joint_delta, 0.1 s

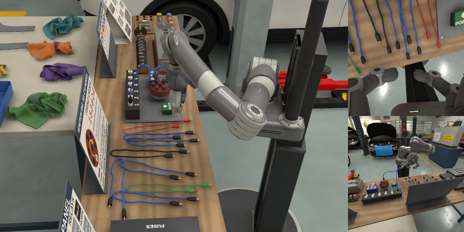R joints -87 87 -114 131 12 139 -9, 367 120 193, -11 -4 -99, -7 -100 5, 28, tips 0 -27 158, 30 122 159, 0 24 160, -30 125 157. Torso joints 811. Base. Camera 198 1501 1171, 11 -79 -60, -99 -17 3

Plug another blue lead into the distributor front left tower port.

R494547559508542524525501t500500500i500504496m500500500r500500500 B500500500
